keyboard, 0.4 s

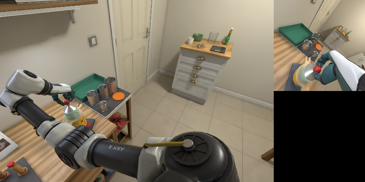R -363 450 454, 0 100 0, 46 0 89, 23, tips 15 28 124, 24 65 125, 6 66 125, -10 41 61, -21 40 55. Base. Head -51 39. Camera 1510, 1 64 77, 100 -1 0

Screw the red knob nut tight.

> f1 s1 q4 thumb -1 -6 1 index 0 3 0 middle 0 2 1
